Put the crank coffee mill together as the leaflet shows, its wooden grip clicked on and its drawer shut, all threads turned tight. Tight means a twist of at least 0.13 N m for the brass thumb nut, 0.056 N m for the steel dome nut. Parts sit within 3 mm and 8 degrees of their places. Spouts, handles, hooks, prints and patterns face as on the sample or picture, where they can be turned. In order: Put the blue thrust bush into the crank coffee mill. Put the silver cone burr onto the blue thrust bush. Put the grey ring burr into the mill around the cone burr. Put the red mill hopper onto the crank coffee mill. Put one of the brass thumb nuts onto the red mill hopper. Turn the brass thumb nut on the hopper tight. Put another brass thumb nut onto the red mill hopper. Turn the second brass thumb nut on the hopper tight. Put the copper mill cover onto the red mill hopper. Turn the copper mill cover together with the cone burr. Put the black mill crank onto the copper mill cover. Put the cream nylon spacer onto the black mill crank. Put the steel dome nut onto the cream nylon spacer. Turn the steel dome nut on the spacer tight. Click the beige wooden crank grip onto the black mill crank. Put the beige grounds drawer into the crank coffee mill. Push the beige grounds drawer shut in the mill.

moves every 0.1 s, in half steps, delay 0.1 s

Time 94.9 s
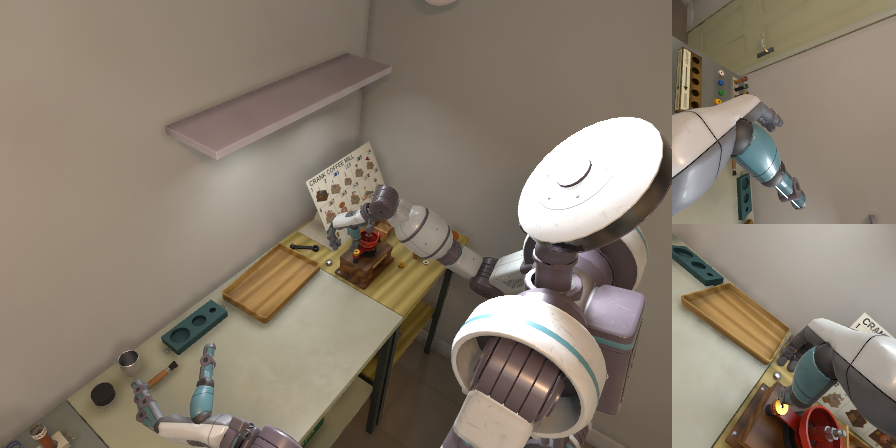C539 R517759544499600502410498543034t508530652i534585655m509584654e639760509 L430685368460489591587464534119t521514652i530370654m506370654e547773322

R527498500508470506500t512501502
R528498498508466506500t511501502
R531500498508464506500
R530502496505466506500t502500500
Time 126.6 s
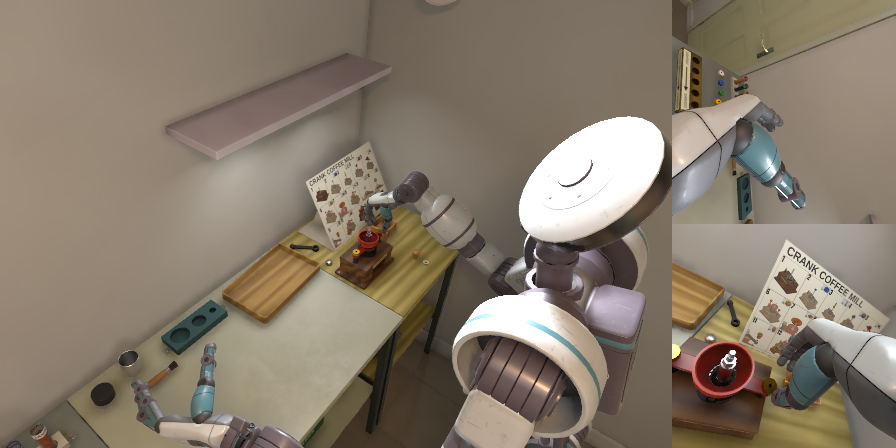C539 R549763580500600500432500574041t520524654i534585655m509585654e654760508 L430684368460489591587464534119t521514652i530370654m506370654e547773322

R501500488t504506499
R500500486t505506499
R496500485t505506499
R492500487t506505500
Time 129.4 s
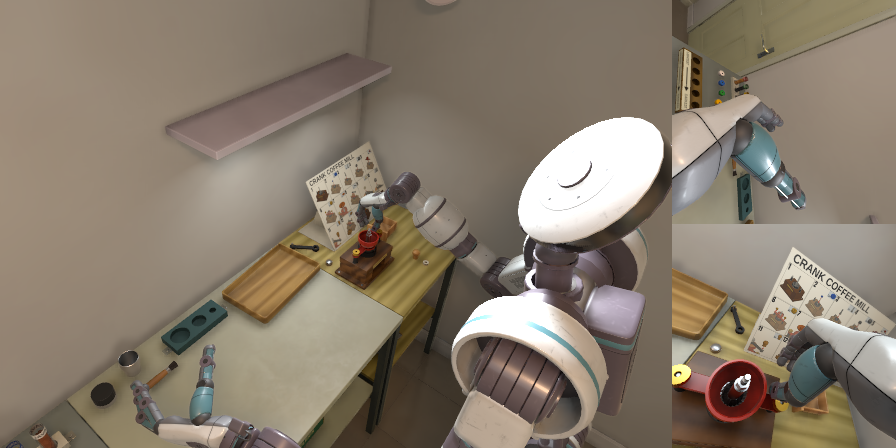C539 R540763577500600500433500575033t524532653i534585655m509585654e646761508 L430685368460489591587464534119t521514652i530370654m506370654e548773322

R507502507500498500500t484500498
Rt483500498
hold
R505500506t483500498
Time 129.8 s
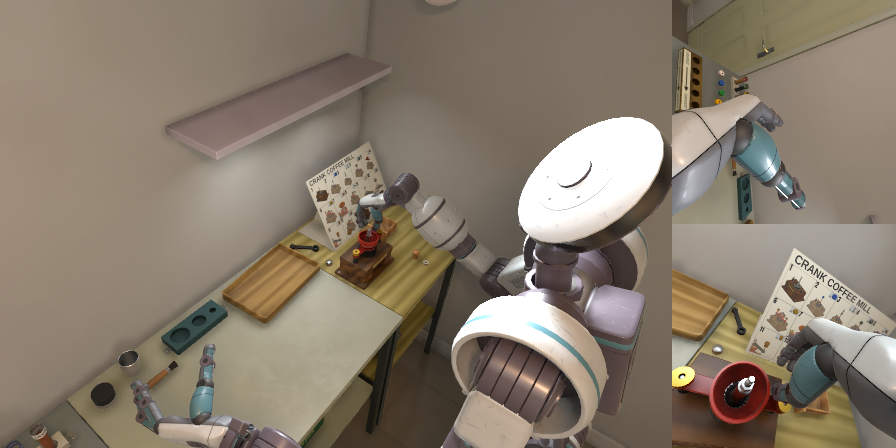C539 R540763577500600499434500575033t523531653i534585655m509585654e646761508 L430685368460489591587464534119t521514652i530370654m506370654e547773322

R498496503
R497488500503494500500
R504474501503490500500
R517472500503482502500
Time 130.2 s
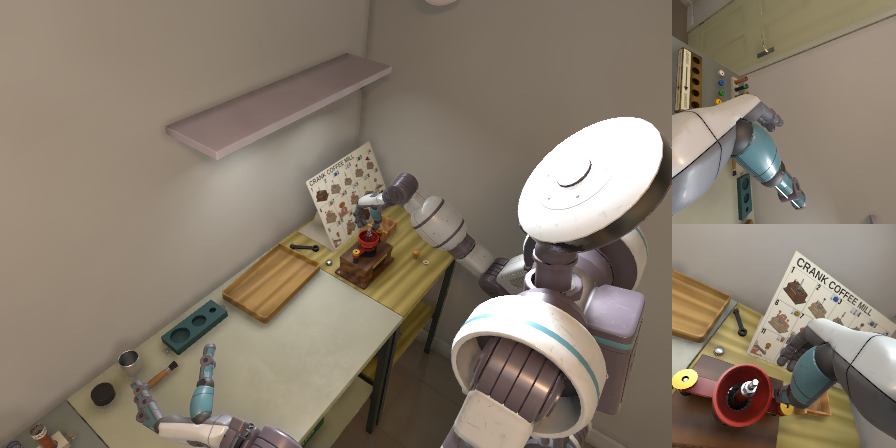C539 R539761577500600501432500573033t512532652i534585655m509585654e646760509 L430685368460489591587464534119t521514652i530370654m506370654e547773322

R526484494501474506500t499499500
R531500488500468507500t511499502
R531498488501464508500t513500502
R532500486503462510500t510500501
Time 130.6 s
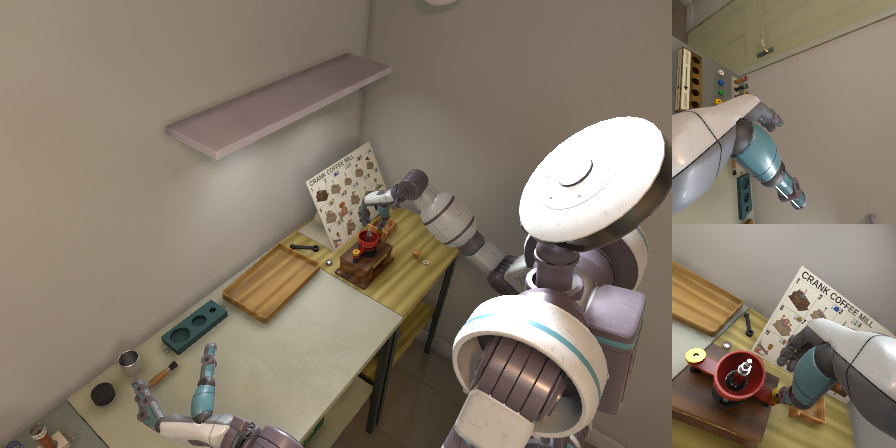C539 R545759575496600502418496557034t516531653i534585655m509585654e656759510 L430685368460489591587464534119t521514652i530370654m506370654e548773322

R531500488501464508500
R527506490500470507500t502500500
R522514493500478507500
R512524496499486504500
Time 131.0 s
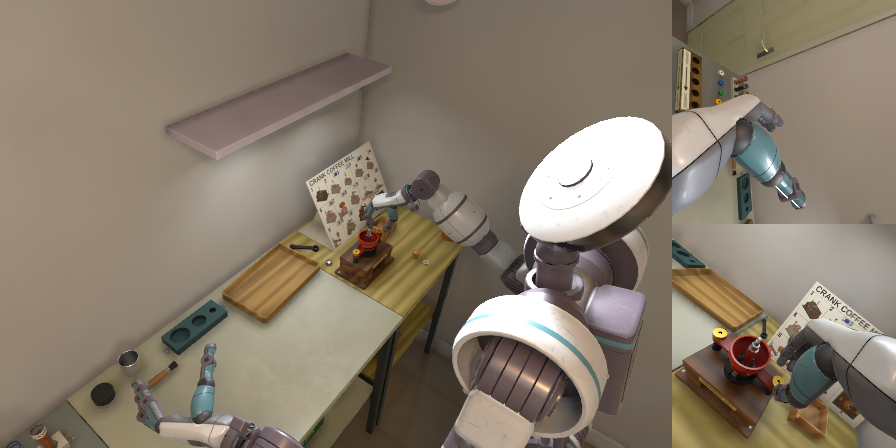C539 R550760572490599502408490538033t521531653i534585655m509585654e666758509 L430684368460489591587464534119t521514652i530370654m506370654e548773322

R506526499
R500518500500498500500
hold
hold
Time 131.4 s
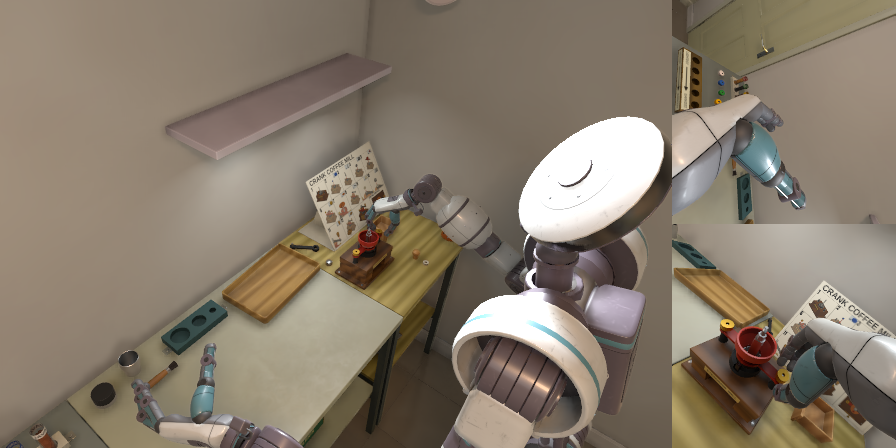C539 R550764572489599501407490535034t521531653i534585655m509585654e667758508 L430685368460489591587464534119t521514652i530370654m506370654e547773322

R500500500
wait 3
R498500499
hold
hold
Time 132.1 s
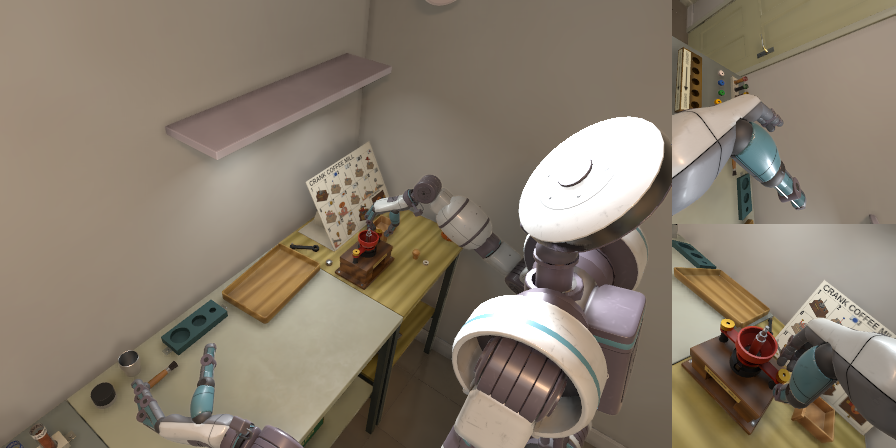C539 R550764572489599501407490536034t521531653i534585655m509585654e667759508 L430685368460489591587464534119t521514652i530370654m506370654e547773322

hold
Rt500503500i500496500m500497500
Rt500504500i500495500m500495500
Rt500504500i500495500
Rt500504500i500494500m500495500
Rt500503500i500495500m500495500
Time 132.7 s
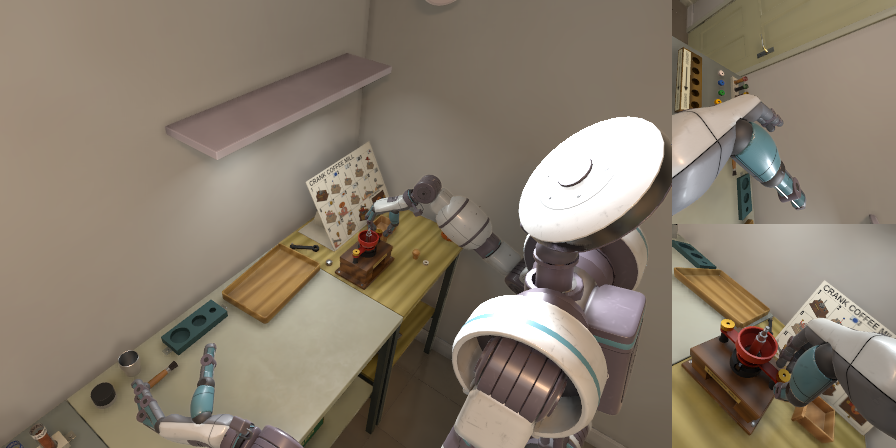C539 R550764572489599501407490536025t521535653i534580655m509581654e667759508 L430685368460489591587464534119t521514652i530370654m506370654e547773322

Rt500503500i500494500m500495500
Rt500503500i500494500m500495500
Rt500501500i500499500m500498500
Rt501510497i499494498m499495498
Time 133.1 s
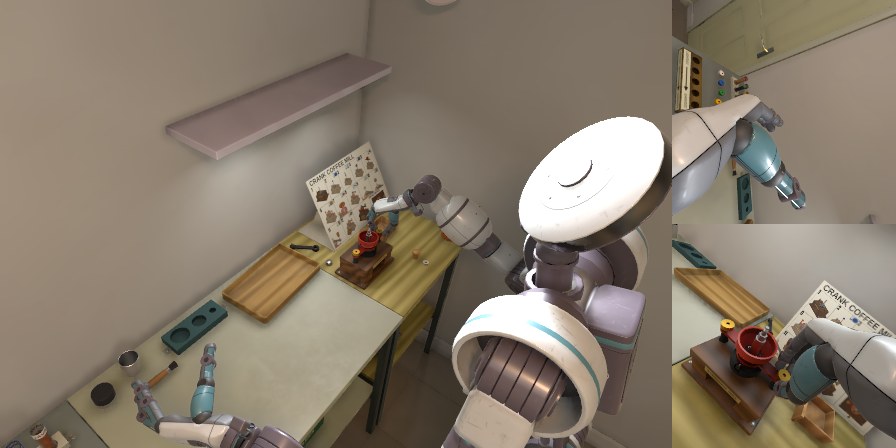C539 R550764572489599501407490536018t521537653i534574655m509576655e667759508 L430685368460489591587464534119t521514652i530370654m506370654e547773322

Rt502522493i498489496m499490495
Rt504531488i497484494m499486493
hold
R500500500500508500500t504530489i497485494m499485493
R500498500500522500500
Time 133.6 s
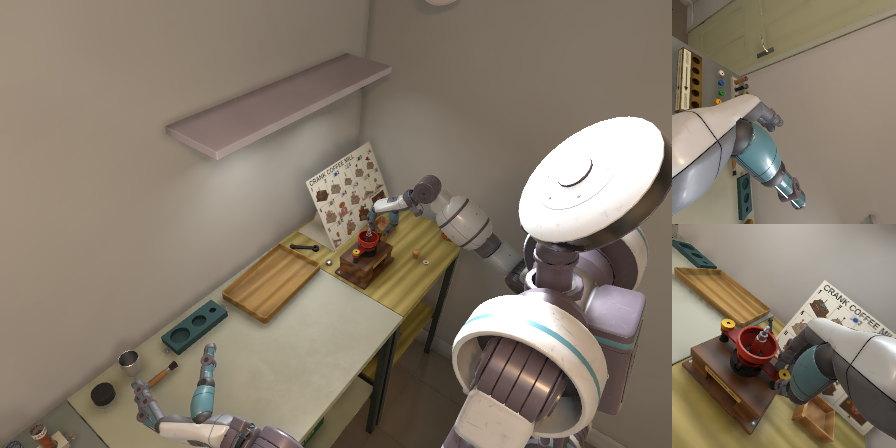C539 R550764572489599501407490535013t521541652i534573655m509575654e667759508 L430685368460489591587464534119t521514652i530370654m506370654e547773322

R500498500500534500500
R498500499500538500500t505529489
R498500499500540500500
R498498499500538500500e468526465
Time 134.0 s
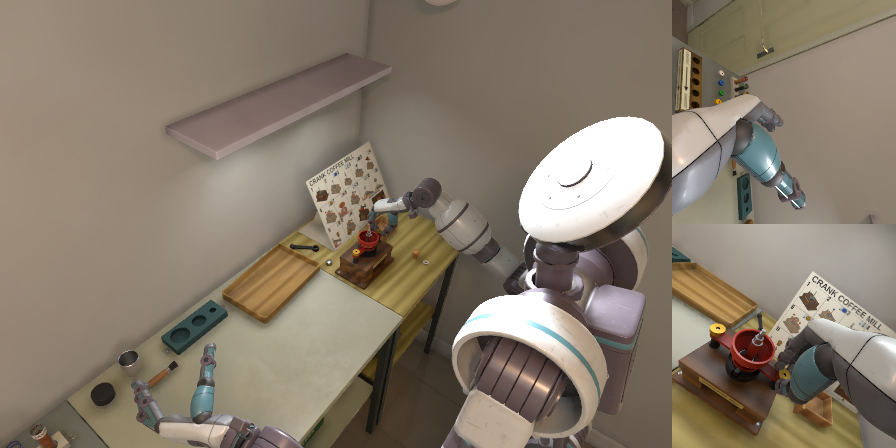C539 R550764572490599503418490556013t520541652i534572654m509575654e664763502 L430685368460489591587464534119t521514652i530370654m506370654e547773322

R498498499500538500500
R497500500501538498500
R500500500501534498500
R500498500500524500500t508530489m498483493
